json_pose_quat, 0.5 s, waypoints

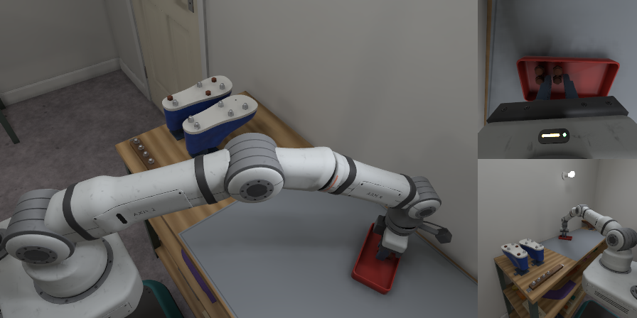R 703 -349 22, 0 0 -100, -86 -51 0, 24. Base. Camera 148 -484 810, 40 55 -73, 82 -57 2
{"arm": {"position": [0.703, -0.349, 0.022], "rotation": [0.001, 0.868, -0.496, -0.001], "gripper": 0.024}, "base": [0.000, 0.000, 0.000]}

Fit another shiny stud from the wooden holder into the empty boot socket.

{"arm": {"position": [0.676, -0.303, 0.068], "rotation": [0.001, 0.869, -0.495, -0.001], "gripper": 0.027}}
